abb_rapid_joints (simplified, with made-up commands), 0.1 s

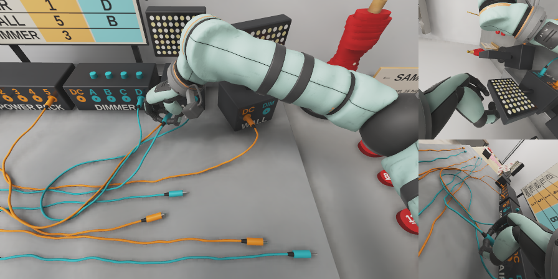R joints 97 32 -57 91 102 -80 30, 539 92 880, -1 -1 -100, 33 94 -1, 0, tips 15 31 89, 15 48 91, 5 38 53. L joints 102 50 -36 80 109 -92 -17, 674 99 1071, 57 6 -82, -11 99 -1, 8, tips 15 -24 91, 15 -54 91, 5 -36 63. Torso joints 113. Base. Head 0 34. Camera 245 1 1203, 61 0 -79, 0 -100 0
T_ROB_R: MoveAbsJ [97.5,31.9,-57.4,90.9,102.0,-79.9,29.8], v10, fine, tool0;
T_ROB_R: g_MoveTo 0.0;
T_ROB_R: Set_thumb [14.8,30.6,89.1];
T_ROB_R: Set_index [15.3,48.2,91.3];
T_ROB_R: Set_middle [5.3,37.5,53.2];
T_ROB_L: MoveAbsJ [101.8,49.5,-35.6,80.2,109.0,-92.4,-16.8], v10, fine, tool0;
T_ROB_L: g_MoveTo 8.4;
T_ROB_L: Set_thumb [14.9,-24.4,90.6];
T_ROB_L: Set_index [14.7,-54.5,91.3];
T_ROB_L: Set_middle [5.2,-36.4,62.5];
Set_torso [112.8];
Set_base [0.0,0.0,0.0];
Set_head [-0.1,33.9];

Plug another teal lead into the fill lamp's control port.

T_ROB_R: MoveAbsJ [97.7,27.5,-54.9,81.1,108.8,-81.4,13.0], v400, fine, tool0;
T_ROB_R: Set_thumb [18.1,50.5,76.9];
T_ROB_R: Set_index [20.4,28.2,77.0];
T_ROB_R: Set_middle [5.3,37.6,53.2];
T_ROB_L: MoveAbsJ [101.9,49.5,-35.6,80.2,109.0,-92.4,-16.7], v10, fine, tool0;
T_ROB_L: g_MoveTo 8.2;
T_ROB_L: Set_thumb [14.9,-24.2,90.7];
T_ROB_L: Set_index [14.6,-54.6,91.4];
T_ROB_L: Set_middle [5.2,-36.5,62.0];
Set_base [0.0,-0.1,0.0];
Set_head [-0.3,33.8];
